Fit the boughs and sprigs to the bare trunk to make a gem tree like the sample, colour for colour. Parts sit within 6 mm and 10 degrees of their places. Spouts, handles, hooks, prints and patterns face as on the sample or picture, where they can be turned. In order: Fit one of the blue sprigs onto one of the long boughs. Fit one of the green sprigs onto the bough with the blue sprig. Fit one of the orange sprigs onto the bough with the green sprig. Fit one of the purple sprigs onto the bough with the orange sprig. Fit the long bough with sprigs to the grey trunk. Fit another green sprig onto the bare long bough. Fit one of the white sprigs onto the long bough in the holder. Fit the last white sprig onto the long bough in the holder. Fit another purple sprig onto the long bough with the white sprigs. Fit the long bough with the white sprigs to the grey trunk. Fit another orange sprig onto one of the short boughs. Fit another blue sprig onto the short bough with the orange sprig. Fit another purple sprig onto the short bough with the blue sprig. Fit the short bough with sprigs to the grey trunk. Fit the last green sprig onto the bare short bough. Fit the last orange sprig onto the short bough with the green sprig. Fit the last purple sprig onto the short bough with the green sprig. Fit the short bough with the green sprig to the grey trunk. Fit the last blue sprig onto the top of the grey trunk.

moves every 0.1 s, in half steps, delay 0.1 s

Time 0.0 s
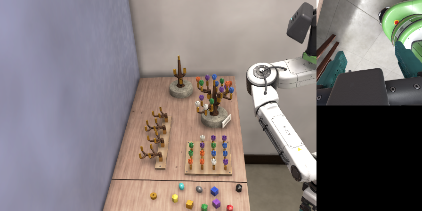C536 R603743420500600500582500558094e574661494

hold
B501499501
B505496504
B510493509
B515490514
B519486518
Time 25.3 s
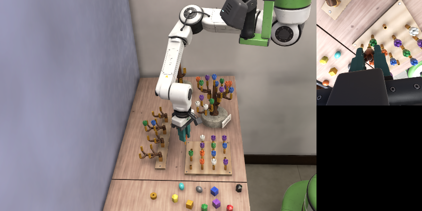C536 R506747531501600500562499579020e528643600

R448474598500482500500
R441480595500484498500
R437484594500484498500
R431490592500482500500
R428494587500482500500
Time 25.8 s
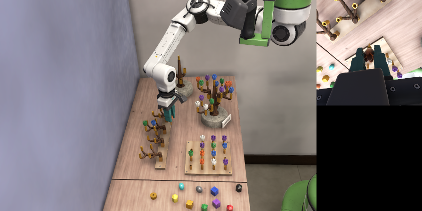C536 R490741557503600500548499587020e536643613

R422502582500482500500
R419510576500482500500
R420524568502482500500
R426538557502482500500
R447546535502486500500
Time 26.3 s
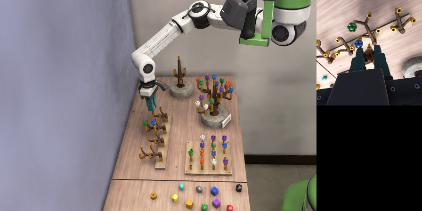C536 R470744577504600500534499594020e534654611

R474544517502490500500
R489528505
hold
hold
R502500498
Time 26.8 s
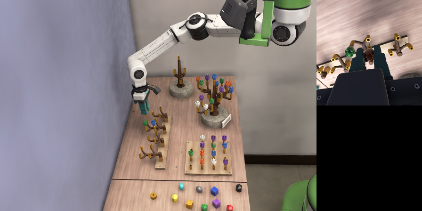C536 R464752581504600501528498596020e533660607

hold
hold
R498516498
R496530497500502500500
R498532498
R500524500
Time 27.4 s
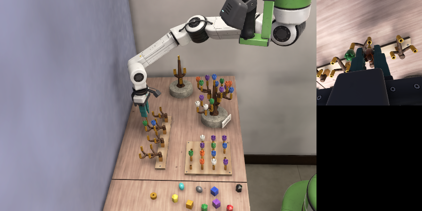C536 R464757581504600501529498596020e532663605

R502522502
R502524502
R504524503
R504522503
R502514500
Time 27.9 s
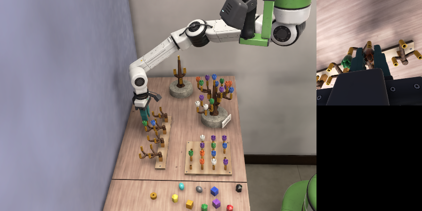C536 R464762581503600501529498596020e532667604

R502510500
hold
hold
R504500499499500504500
R504494499497500506512
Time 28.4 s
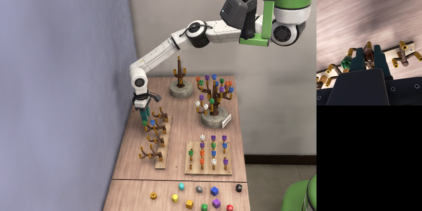C536 R464762581502600501529499596020e533667604

R504494499497500504500
hold
hold
R500498500
hold
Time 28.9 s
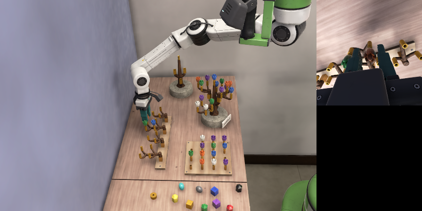C536 R464761581501600500529500596032e533666606

R500494500
R500476500
R502454498
R515440494500500502500
R532442486502502502500e516438534
R558458474502502502500e519440537
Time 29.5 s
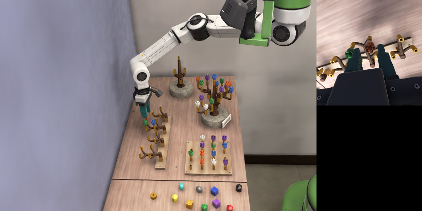C536 R466752580499600500529500596032e535656612

R580476460502502502500e521448535
R593494456500504502500e522456533
R595504456500504502500
R597512457500502502500
R595516456502502502500
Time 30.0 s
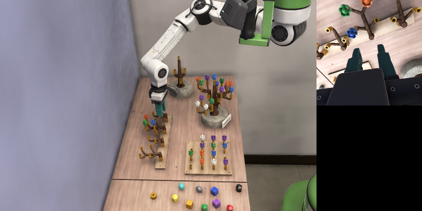C536 R491749569496600501532500595032e540645619

R595518456502504502500
R593522454
R593522456500502502500
R593524456502502502500
R593524456501504504500
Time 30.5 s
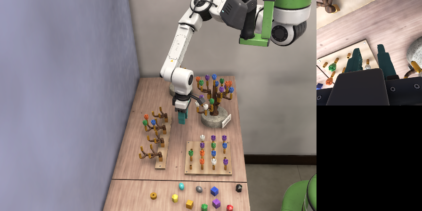C536 R513754558494600502534500594032e538643616

R593526456
R588526459502504502500
R582526461
R567520469502502502500
R547512478
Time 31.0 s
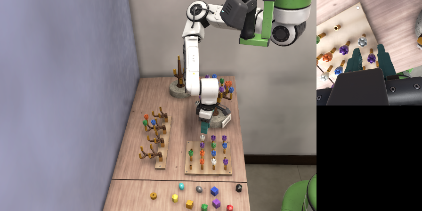C536 R536761548491600503536500593032e534652610

R524506489
hold
hold
hold
R502524500e506528503
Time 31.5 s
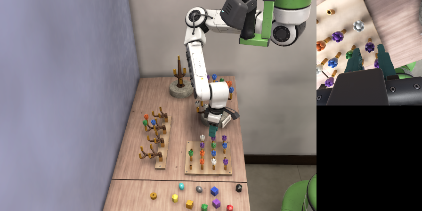C536 R540762546491599504536500593032e533654609

R502548498e506548501
R502548500e503540496
R500530500e501522496
R500514502e500508498
Re500502500
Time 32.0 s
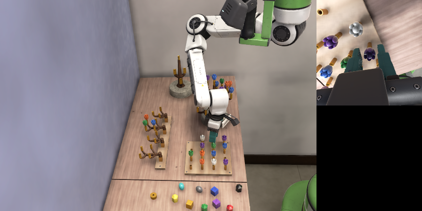C536 R541771546491600504536500593032e534662608

R500500500
R500498500500502500468
hold
R500500500
hold
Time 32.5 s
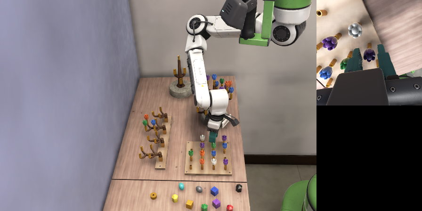C536 R541771546491600504537500593029e534662608

hold
hold
R500496500
R500474500
R498450500500498500500
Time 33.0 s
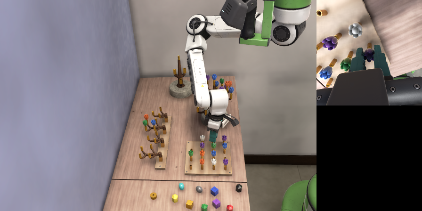C536 R541769546491600504537500593020e534661608

R491430505500494500500
R478424511500490500500
R452432526500484498500
R428448539500480498500
R411464546498480498500
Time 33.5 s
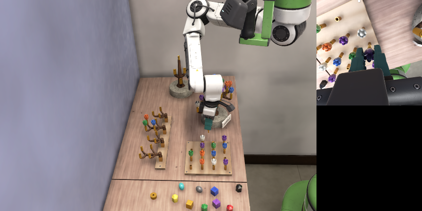C536 R531752551491600503526499596020e536641613

R406478550498480500500
R406486552500480500500
R406492552500480500500
R404496552500480498500
R404500554500478498500
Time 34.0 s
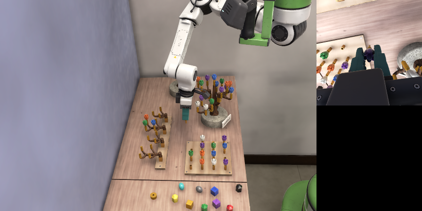C536 R503749565493600501507500600020e540636618

R404500552500478500500
R406502552500478500500
R408504550500480500500
R415504547502480500500
R432502537502484500500
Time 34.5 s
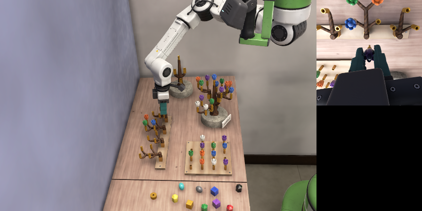C536 R481749577494600500490500600020e540646619

R452502526502490500500
R476502511500494502500
R492500503
hold
hold
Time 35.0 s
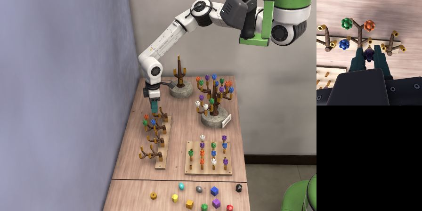C536 R475750581493600499485500599020e539649618

R500518502
R499532504498502500500
R500534502
R502524500498500500500
R502522500
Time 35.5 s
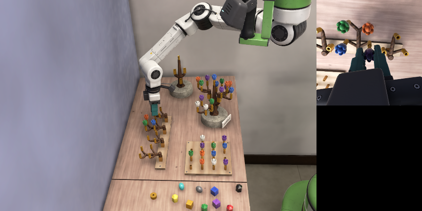C536 R475756581494600498486501599020e539654617

R500522500e504526501
R502522500e504528501
R502518500e504522501
R502510500e502512500
Re500512500
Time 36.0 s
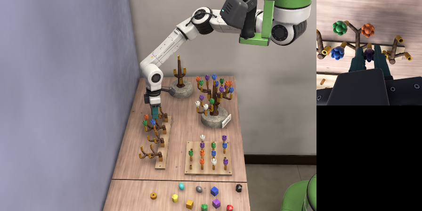C536 R475760581493600498485501599020e540659618

R502508498
hold
hold
R502502498500500502500
R503498496501500504512
R502498498501500504500
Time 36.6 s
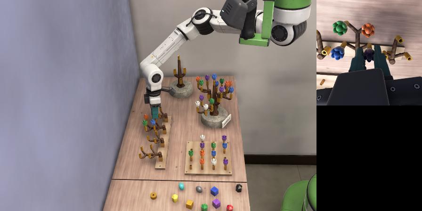C536 R475760581492600498485501599020e540658618

R502498498
hold
hold
hold
R500496500
